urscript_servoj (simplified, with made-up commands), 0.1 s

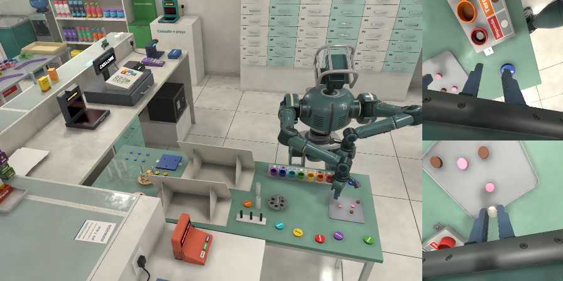R joints 96 10 -107 77 -81 76 8, 499 -6 72, 1 0 -100, 84 -54 1, 16. L joints 116 23 -113 122 -75 68 -47, 332 50 127, 1 -1 -100, -67 74 -1, 34. Torso joints 425. Base. Camera 1723 -477 1335, -80 -10 -60, -9 99 -6
right: servoj([1.6792, 0.1697, -1.8594, 1.3469, -1.4116, 1.3341, 0.1379])
right: rq_move(217)
left: servoj([2.0275, 0.3961, -1.9670, 2.1217, -1.3077, 1.1815, -0.8129])
left: rq_move(177)
set_torso([0.425])
set_base([0.000, 0.000, 0.0000])

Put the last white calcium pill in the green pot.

right: servoj([1.7303, 0.3154, -1.8808, 1.6134, -1.4266, 1.3135, 0.2504])
right: rq_move(222)
left: servoj([2.0276, 0.3950, -1.9671, 2.1214, -1.3078, 1.1818, -0.8122])
set_base([0.000, 0.000, -0.0003])
